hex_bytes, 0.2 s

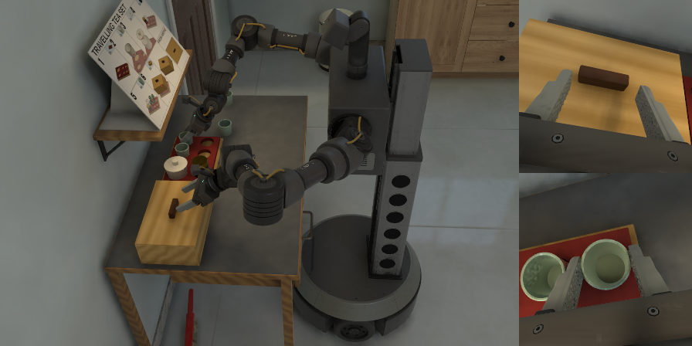R -359 1266 1589, -64 77 6, 10 0 100, 51. L -306 1169 1156, -82 57 8, 10 0 100, 72. Base. Camera 2083, -4 68 73, 100 6 0

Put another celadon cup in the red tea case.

8038007FB8008008007B1800800800800800800582800800800
